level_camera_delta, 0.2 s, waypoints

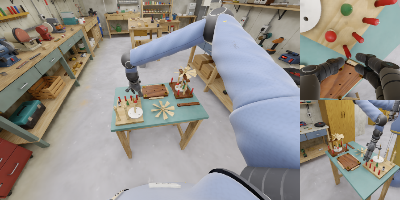R -112 596 668, 0 93 37, -67 -27 69, 24, tips 0 -25 177, 15 22 178, -15 22 178. Base. Camera 697, 0 71 70, 100 0 0

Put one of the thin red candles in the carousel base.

R500517499500500500495t500503500i500497500m500497500
